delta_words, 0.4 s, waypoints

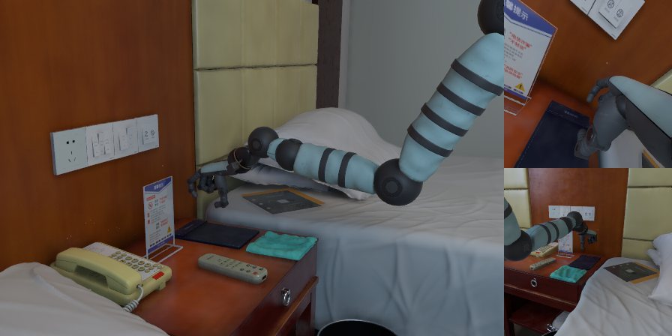R -119 369 1206, -23 97 11, -81 -26 53, 34, tips 15 13 112, 24 80 113, 5 44 74, -11 40 66, -27 38 59. Base. Camera 1007, 0 22 97, 100 0 0

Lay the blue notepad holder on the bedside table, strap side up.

R right 25 up 27 near 12 tipaway 4 tipleft 9 open 1t500500500i500500500m500500500r500500499l500500500
